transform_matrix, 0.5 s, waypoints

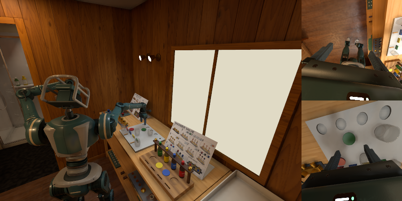R 533 -520 128, -1 0 -100, -92 -40 0, 72. L 400 116 435, 0 0 -100, 0 -100 0, 110. Base. Camera -835 -391 893, 93 -15 -34, -16 -99 0
right matrix: 0.402 -0.915 -0.006 0.533 -0.915 -0.402 0.001 -0.520 -0.003 0.005 -1.000 0.128; gripper: 0.072
left matrix: 1.000 0.001 0.001 0.400 0.001 -1.000 -0.001 0.116 0.001 0.001 -1.000 0.435; gripper: 0.110
base: 0.000 0.000 0.000

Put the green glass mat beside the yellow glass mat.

right matrix: 0.397 -0.918 0.002 0.547 -0.918 -0.397 0.001 -0.523 0.000 -0.002 -1.000 0.118
left matrix: 1.000 0.001 0.000 0.400 0.001 -1.000 -0.001 0.116 0.000 0.001 -1.000 0.435
